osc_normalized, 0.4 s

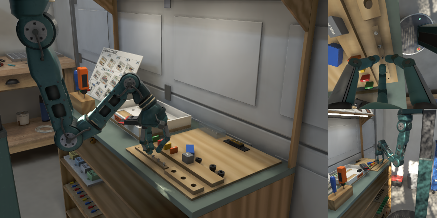R 373 -154 895, 1 0 -100, -71 71 -1, 17, tips 0 -17 153, 14 8 153, -15 8 153. Base. Camera -194 -1018 1389, 55 77 -32, 81 -58 -1

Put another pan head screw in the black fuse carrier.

[0.000, 0.006, -0.115, 0.000, 0.000, 0.000, 0.89, 0.000, 0.030, -0.001, -0.027, -0.019, -0.001, 0.032, -0.021, 0.000, 0.000, 0.000, 0.000]
